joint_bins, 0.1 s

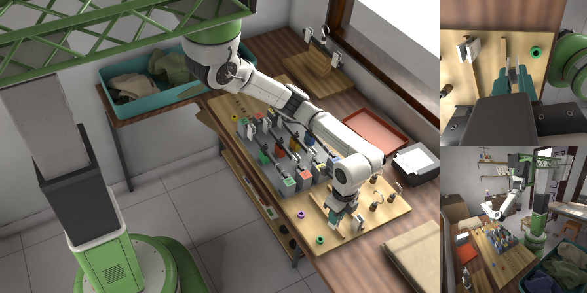R joints -10 46 89 103 -47 -99 -10, 574 -320 107, 0 -1 -100, -98 -22 0, 18. Torso joints 557. Base. Camera -27 -802 1223, 28 60 -75, 90 -44 -2

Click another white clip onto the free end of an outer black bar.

114 133 138 140 124 128 128 0 128 128 128 128
